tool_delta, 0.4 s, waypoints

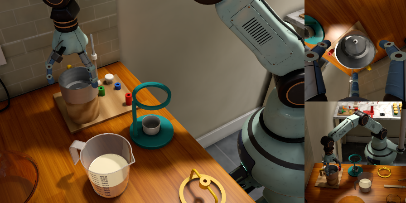R -216 545 717, 1 100 0, -79 1 62, 129, tips 0 -73 147, 63 36 147, -62 36 147. Base. Camera 713, 0 67 74, 100 0 0

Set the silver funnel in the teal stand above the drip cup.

R500501522500500500501t500500500i500500500m500500500
